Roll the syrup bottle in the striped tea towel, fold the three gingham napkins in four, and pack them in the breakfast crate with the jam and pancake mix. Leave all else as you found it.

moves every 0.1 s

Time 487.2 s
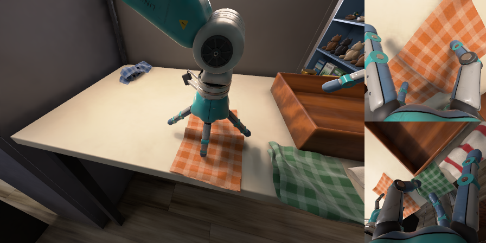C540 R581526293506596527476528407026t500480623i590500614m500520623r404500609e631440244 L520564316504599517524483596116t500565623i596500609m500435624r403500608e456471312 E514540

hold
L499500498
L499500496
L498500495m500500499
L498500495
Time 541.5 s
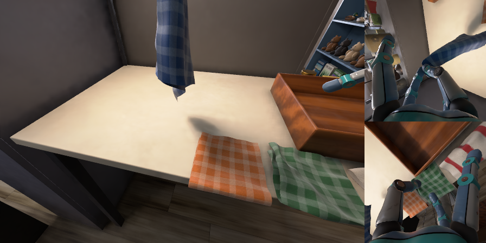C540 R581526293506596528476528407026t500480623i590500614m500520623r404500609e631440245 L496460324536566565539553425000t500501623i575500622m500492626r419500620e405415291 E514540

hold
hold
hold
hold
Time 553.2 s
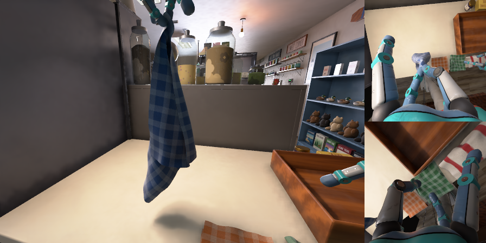C515 R581537291506596527476528407026t500480623i590500614m500520623r404500609e631450242 L497471323521589540586464535000t500500623i575500622m500492626r417500619e413423289 E514514

L500499500497487494500
L500499499496487495500
L500499499496487495500
L500499499497487494500
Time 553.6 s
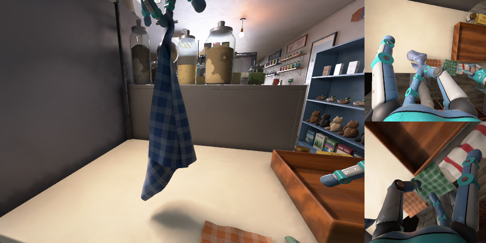C515 R581537291506596527476528407026t500480623i590500614m500520623r404500609e631450242 L497471323521590539574460553000t500500623i575500622m500492626r417500619e414422289 E514514

L500499499497487494500
L499498499497487495500
L499498499496487495500
L500499499496487495500
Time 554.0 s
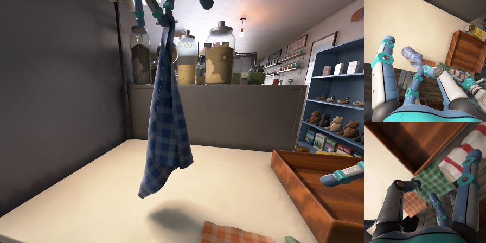C514 R581537291506596527476528407026t500480623i590500614m500520623r404500609e631450242 L497471323520590539559457568000t500500623i575500622m500492626r417500619e414422289 E514514

L500499500497487495500
L500499499497487494500
L500498499497487494500
L500498499497487495500e501496496
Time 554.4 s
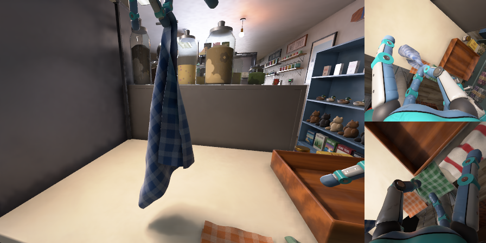C515 R581537291506596527476528407026t500480623i590500614m500520623r404500609e631450242 L497471323520590539541456580000t500500623i575500622m500492626r417500619e414422289 E514514

L500499499497487495500
L500499499496487495500
L500499499496487494500
L500499499497487494500
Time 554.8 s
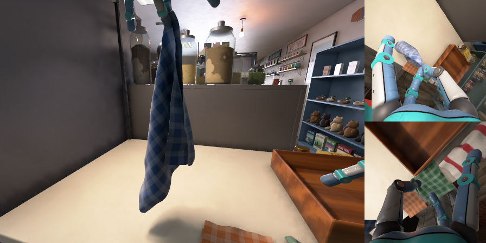C515 R581536291506596527476528407026t500480623i590500614m500520623r404500609e631450242 L497471323520590538520458589000t500500622i575500622m500492626r417500619e415420288 E514514

L500499499497487495500
L500498499497487495500
L500498499497487495500
L499499500497487494500
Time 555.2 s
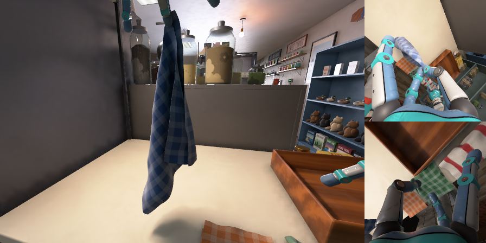C515 R581536291506596527476528407026t500480623i590500614m500520623r404500609e631450242 L497471323520590538500461592000t500500622i575500622m500492626r417500619e415420287 E514514

L499499500496487494500
L500499499496487495500
L500499499497487495500
L500499499497487495500
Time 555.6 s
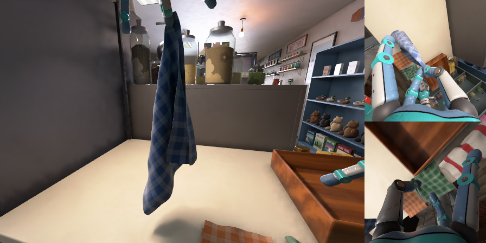C515 R581536291506596527476528407026t500480623i590500614m500520623r404500609e631450242 L497471323520591538478467592000t500500622i575500622m500492626r417500619e415419287 E514514

L500499499497488495500
L500498499498493496500
L500498499499497498500
hold
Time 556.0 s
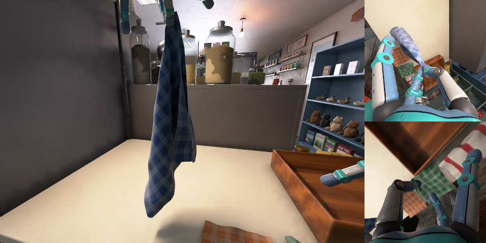C515 R581536291506596527476528407026t500480623i590500614m500520623r404500609e631450242 L497471323520591537468470590000t500500622i575500622m500492626r417500619e415419286 E514514

hold
hold
hold
L500499498
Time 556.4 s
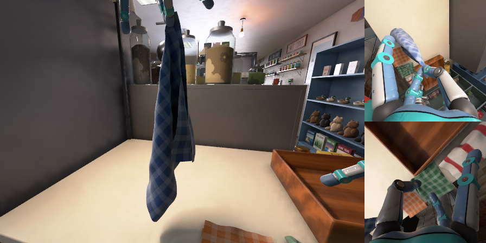C515 R581536291506596527476528407026t500480623i590500614m500520623r404500609e631450242 L497471323520591537469470590000t500500622i575500622m500492626r417500619e415419286 E514514

hold
hold
hold
hold
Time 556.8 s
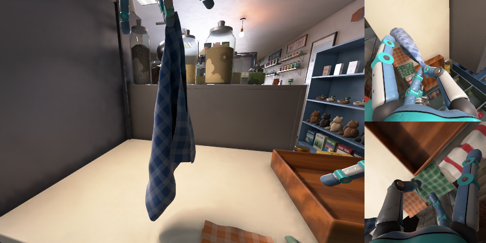C515 R581536291506596527476528407026t500480623i590500614m500520623r404500609e631450242 L497471323520591537469470590000t500500622i575500622m500492626r417500619e415419286 E514514

hold
hold
hold
hold
